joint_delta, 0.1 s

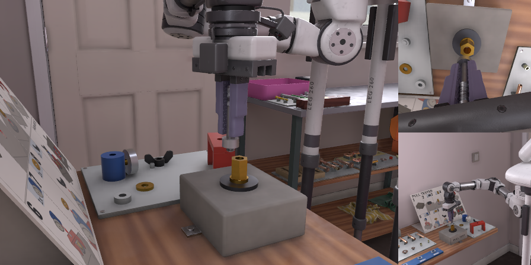R joints 26 98 -80 105 -79 98 -113, 670 217 140, 0 0 -100, -23 97 0, 11. Torso joints 560. Camera 934 616 256, -46 -85 -25, -88 47 0

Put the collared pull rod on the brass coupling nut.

R497499501500498502469496
